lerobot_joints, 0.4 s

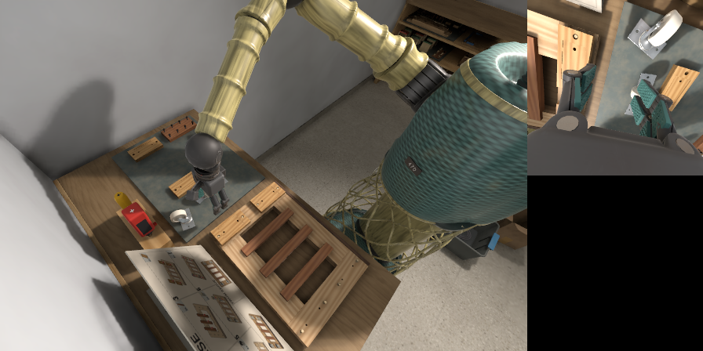R joints 121 27 43 95 -62 -58 24, 794 -140 967, 1 0 -100, 43 -90 0, 70. Torso joints 666. Base. Camera 821 259 1652, -25 -52 -81, -94 33 8
{"j1.pos": 120.6, "j2.pos": 26.9, "j3.pos": 42.6, "j4.pos": 95.5, "j5.pos": -62.0, "j6.pos": -58.4, "j7.pos": 23.5, "grip.pos": 62, "t1.pos": 666.4, "forward.pos": 0.0, "left.pos": 0.0, "turn_left.pos": 0.0}

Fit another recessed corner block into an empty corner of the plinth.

{"j1.pos": 120.4, "j2.pos": 32.2, "j3.pos": 41.8, "j4.pos": 88.9, "j5.pos": -61.1, "j6.pos": -62.7, "j7.pos": 12.5, "grip.pos": 62, "t1.pos": 666.2, "forward.pos": 0.0, "left.pos": 0.0, "turn_left.pos": 0.0}
